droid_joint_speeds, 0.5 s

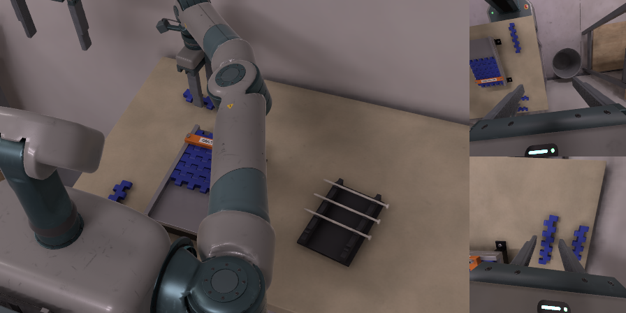R joints 89 -16 -106 31 -77 81 -38, 732 128 38, 0 0 -100, 99 -11 0, 58. L joints -32 134 38 103 125 -80 36, 548 359 310, 0 0 -100, 0 100 0, 128. Torso joints 701. Base. Camera -318 -479 1215, 57 30 -76, 38 -92 -8

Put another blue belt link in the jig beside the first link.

[-0.06, -0.02, -0.01, -0.06, -0.02, -0.03, -0.03, 0.55, 0.00, 0.00, 0.00, 0.00, 0.00, 0.00, 0.00, 0.00, 0.000, 0.000, 0.000, 0.000]
